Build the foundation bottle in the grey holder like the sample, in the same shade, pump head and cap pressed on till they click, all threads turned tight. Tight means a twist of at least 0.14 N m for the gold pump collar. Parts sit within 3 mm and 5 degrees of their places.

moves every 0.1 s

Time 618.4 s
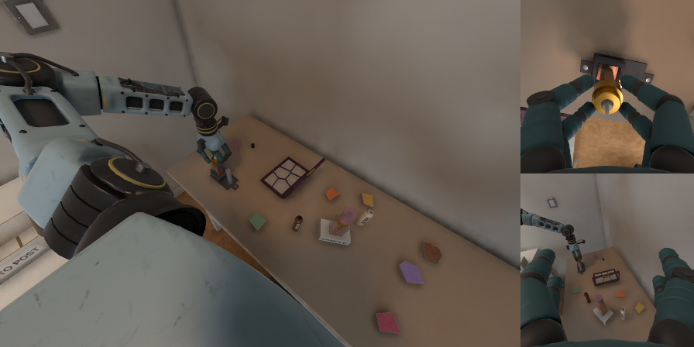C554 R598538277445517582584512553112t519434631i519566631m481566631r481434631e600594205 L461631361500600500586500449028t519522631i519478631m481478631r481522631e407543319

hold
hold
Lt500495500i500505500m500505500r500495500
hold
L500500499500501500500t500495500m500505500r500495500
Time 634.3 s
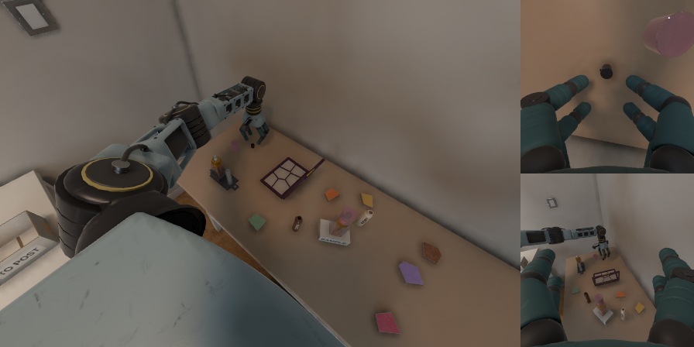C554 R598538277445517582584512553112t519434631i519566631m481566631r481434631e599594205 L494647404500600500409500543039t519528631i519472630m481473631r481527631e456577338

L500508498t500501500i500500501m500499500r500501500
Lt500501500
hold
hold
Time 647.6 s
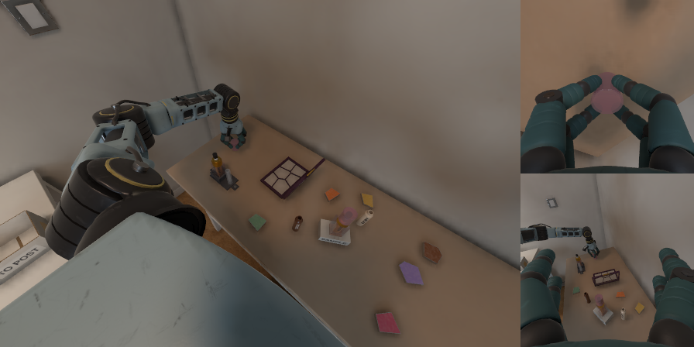C554 R598538277445517582584512553112t519434631i519566631m481566631r481434631e600594205 L473645395501600509400500509009t519512630i519486630m481486630r481513631e426571331

L490452472
L488448465500499500500
L487448461500499500500
L487449459499498500500
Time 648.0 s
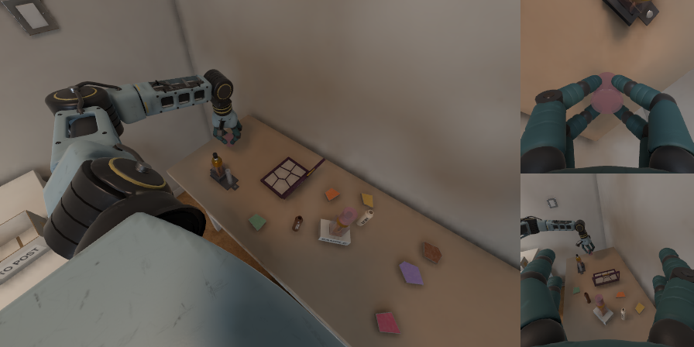C554 R598538277445517582584512553112t519434631i519566631m481566631r481434631e600594205 L470630387501599510400500508009t519512630i519486630m481486630r481513631e415558327

L486451457
L485453455
L484462453499499500500
L484476452499498500500
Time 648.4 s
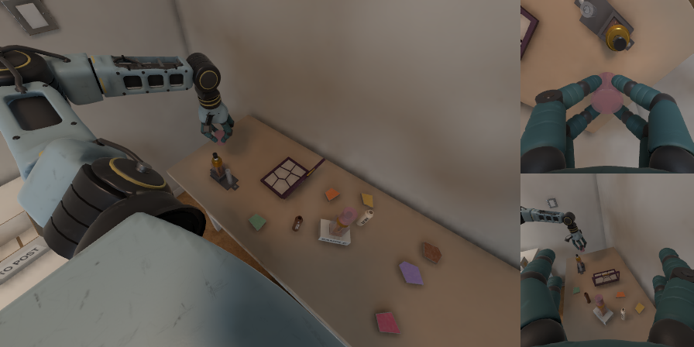C554 R598538277445517582584512554112t519434631i519566631m481566631r481434631e600594205 L465612371500599510400500506009t519512630i519486630m481486630r481513630e407539318

L486492459
L491506473
L496511486
hold
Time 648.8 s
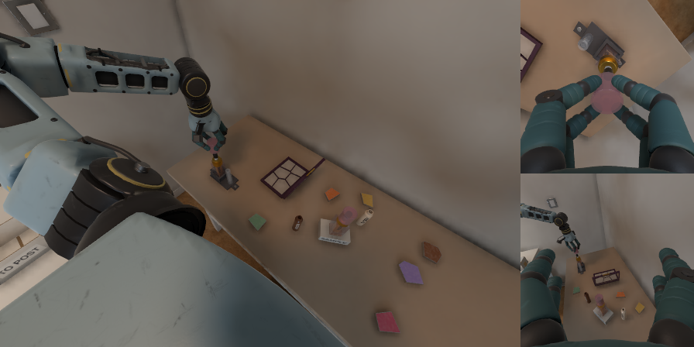C554 R598538277445517582584512553112t519434631i519566631m481566631r481434631e600594206 L462612361500600510400500504009t519512630i519486630m481486630r481513630e405531312

L499504498
hold
hold
hold
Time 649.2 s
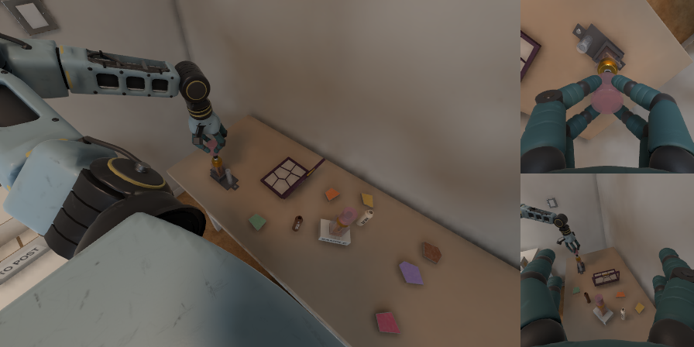C554 R598538277445517582584512553112t519434631i519566631m481566631r481434631e600594205 L462613361500600509400500504009t519512630i519486630m481486630r481513630e405531312

L499506497505499499500
L499514494510499499500
L498519491515499499500
L499520490516500499500
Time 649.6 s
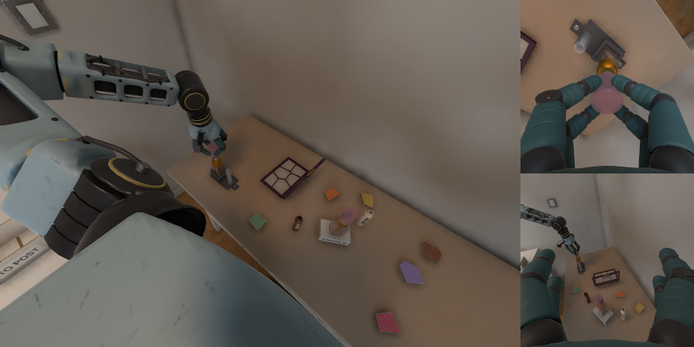C554 R598538277445517582584512553112t519434631i519566631m481566631r481434631e600594205 L461617360500598518400500503009t519512630i519486630m481486630r481513630e404529310

L500516491513500499500
L501511494508501499500
L501505498
L500502501
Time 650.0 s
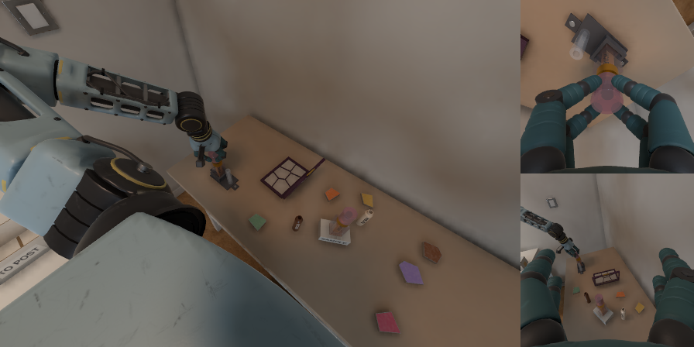C554 R598538277445517582584512553112t519434631i519566631m481566631r481434631e600594205 L461621358501596529400500504009t519512630i519486630m481486630r481513630e405528310

L500500503
L500500504
hold
L499501501499499500500
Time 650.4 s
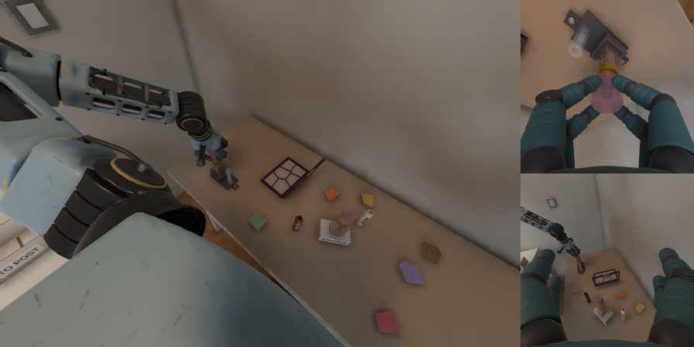C554 R598538277445517582584512553112t519434631i519566631m481566631r481434631e600594205 L461622360502596530400500504009t519512630i519486630m481486630r481513630e405528310

L499502501496499500500
L499503502493500500500
L500504503489500501500
L500505503487500501500
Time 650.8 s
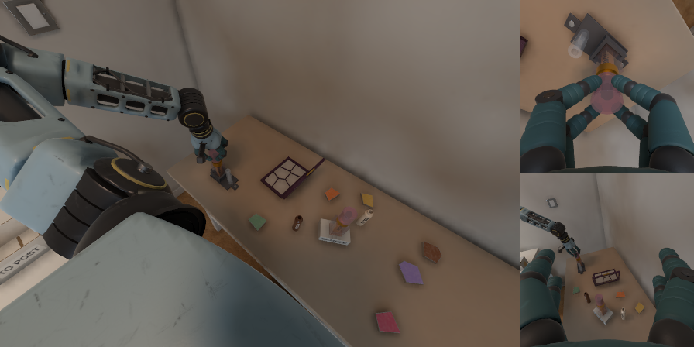C554 R598538277445517582584511553112t519434631i519566631m481566631r481434631e600594206 L461622360501597523400500504009t519512629i519486630m481486630r481513630e405530312

L500506503486500500500
L500507502488500500500
L500506501492500500500
hold
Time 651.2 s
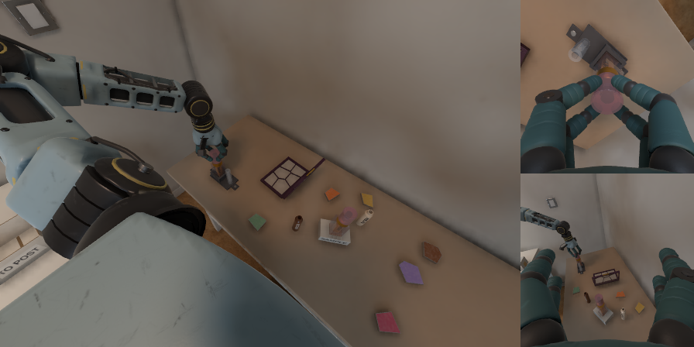C554 R598538277445517582584512553112t519434631i519566631m481566631r481434631e600594205 L461624361501600510400500503009t520512629i519487630m481486630r481513630e406535316

hold
hold
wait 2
L500502499
L500504498
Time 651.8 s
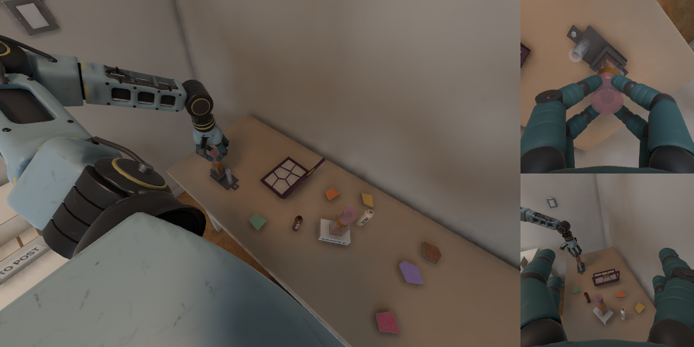C554 R598538277445517582584512553112t519434631i519566631m481566631r481434631e600594205 L461624361501600508400500503009t520512629i519487630m481486630r481513630e406535316

L500506498
L500509498
L499512499
L499513499
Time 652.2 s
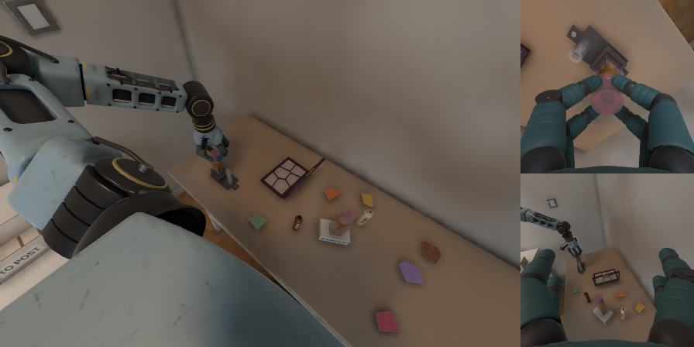C554 R598538277445517582584511553112t519434631i519566631m481566631r481434631e600594206 L461625362501600509400500503008t520512629i519487630m481487630r481513630e406535317

L499513499
L499512499
L499507499
L499502499
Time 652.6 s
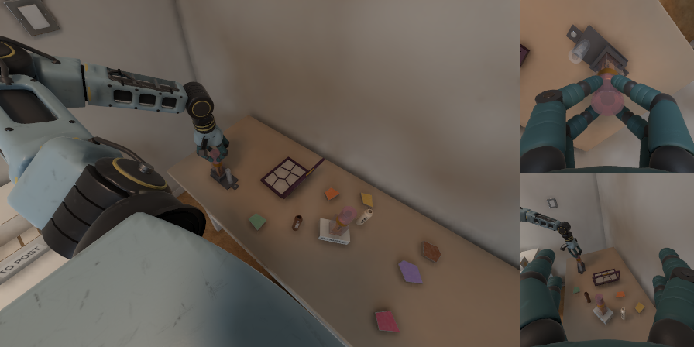C553 R598538277445517582584511553112t519434631i519566631m481566631r481434631e600594206 L461625362501600509400500503008t520512629i519488629m481487630r481513630e406536317

L499497499
L499494499
L499494498
hold
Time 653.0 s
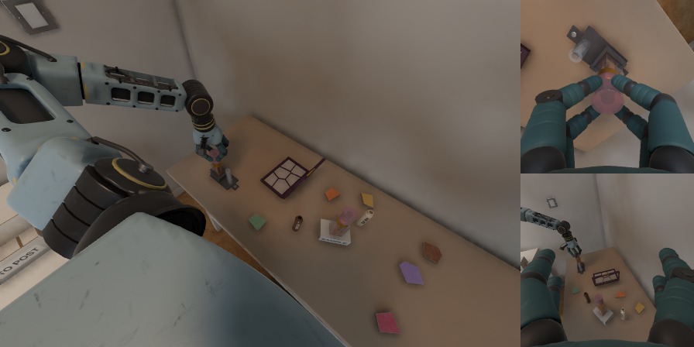C554 R598538277445517582584512553112t519434631i519566631m481566631r481434631e600594205 L461624361501600508400500503008t520512629i519487630m481487630r481513630e406535315

hold
hold
hold
hold
L500501499
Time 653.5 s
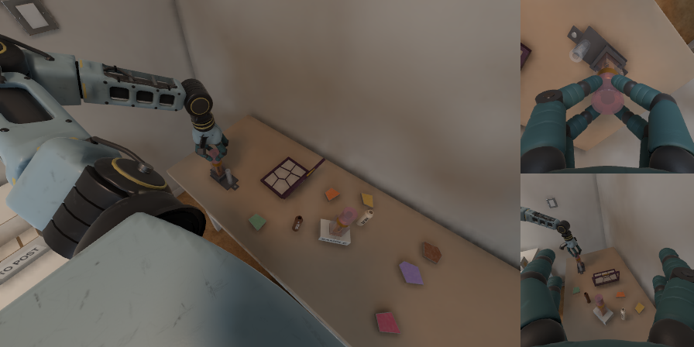C554 R598538277445517582584512553112t519434631i519566631m481566631r481434631e600594205 L461623361501600508400500503008t520512629i519487630m481487630r481513630e406534315

L500503499
hold
hold
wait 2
Lt499491496i500516492m500517492r500482491
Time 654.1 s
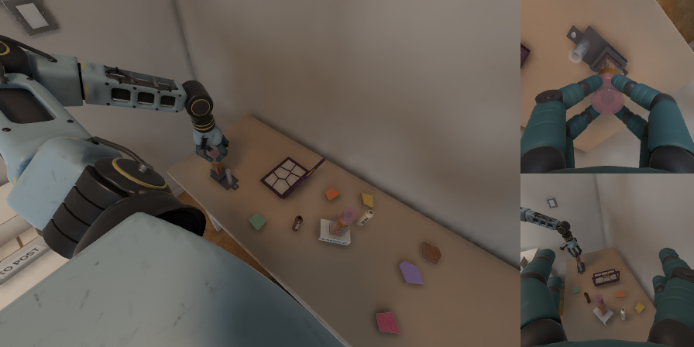C554 R598538277445517582584512553112t519434631i519566631m481566631r481434631e600594205 L461624361501600508400500503008t520512629i519487630m481487630r481513630e406535316

Lt499505500i500501498m500501498r500498498
Lt499520502i500482501m500482501r500517501
Lt499525502i500475502m500475502r500524501
Lt499525501i500473501m500473501r500526500
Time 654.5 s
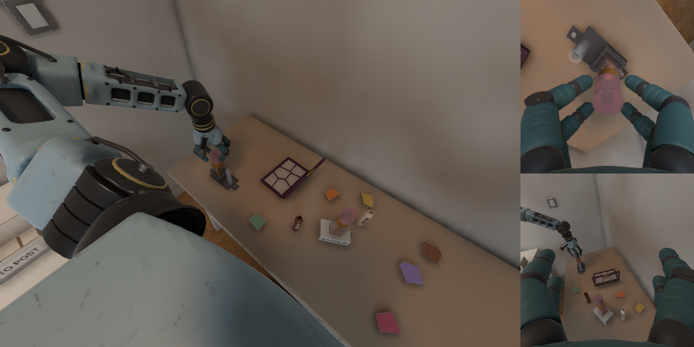C554 R598538277445517582584512553112t519434631i519566631m481566631r481434631e600594205 L461624361501600508400500503043t519531631i519472631m481471631r481528631e406535316

Lt500512500i500484500m500485500r500516500
Lt500504500i500494500m500494500r500506500
Lt500499500
L500496499m500501500
L500489499
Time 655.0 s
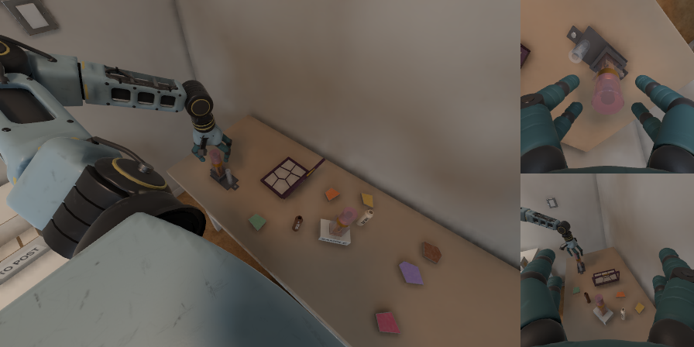C554 R598538277445517582584512553112t519434631i519566631m481566631r481434631e600594205 L461624361501600508400500503061t519539631i519461631m481461631r481539631e406535316

L500479499502500500500
L499468498506500500500e494486485
L500462497511500500500
L500459496515500499500
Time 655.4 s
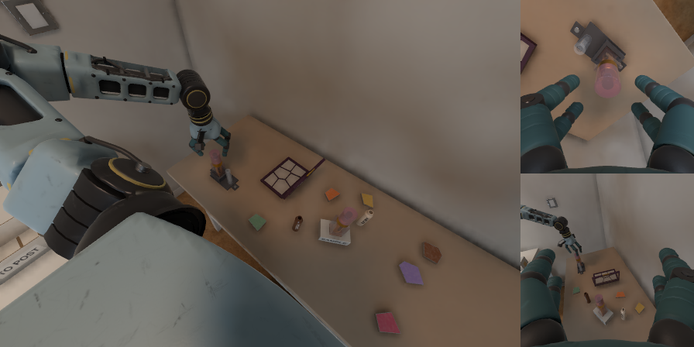C554 R598538277445517582584512553112t519434631i519566631m481566631r481434631e600594205 L461616361500599514400500503060t519538631i519462631m481462631r481539631e404530311

L500460497516500499500
L500462497516500499500
L499468498514500500500
L499476498511500500500
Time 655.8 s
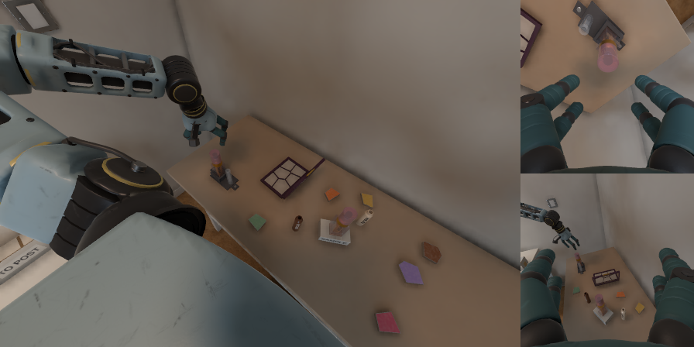C554 R598538277445517582584512553112t519434631i519566631m481566631r481434631e600594205 L461603361501595531400500503060t519538631i519462631m481462631r481539631e402523302

L499485499508500500500
hold
hold
hold
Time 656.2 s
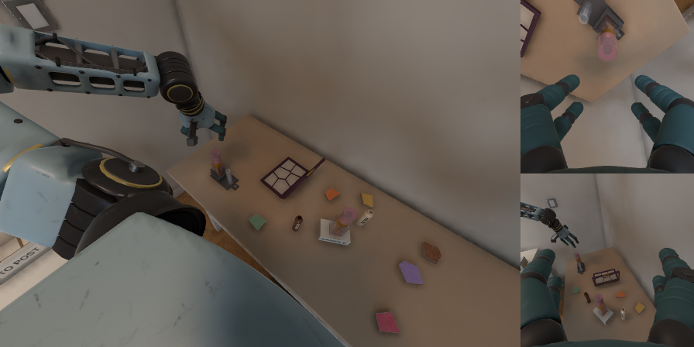C554 R598538277445517582584512553112t519434631i519566631m481566631r481434631e600594205 L461599361501593538400500503060t519538631i519462631m481462631r481539631e402521299

hold
hold
hold
hold
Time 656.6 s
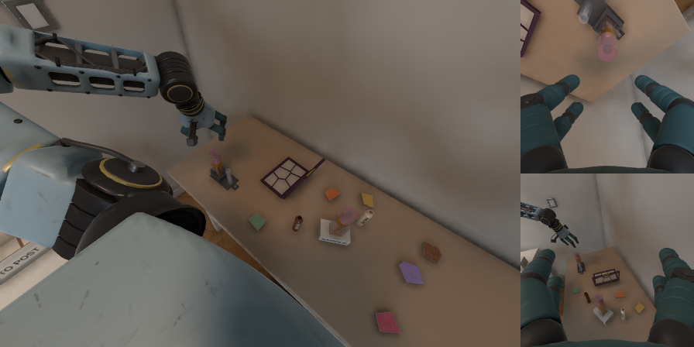C554 R598538277445517582584512553112t519434631i519566631m481566631r481434631e600594205 L461599361501593538400500503060t519538631i519462631m481462631r481539631e402521299

hold
hold
hold
hold
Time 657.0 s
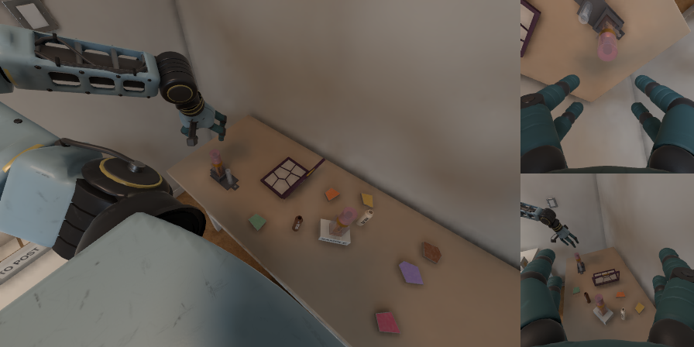C554 R598538277445517582584512553112t519434631i519566631m481566631r481434631e600594205 L461599361501593538400500503060t519538631i519462631m481462631r481539631e402521299

done
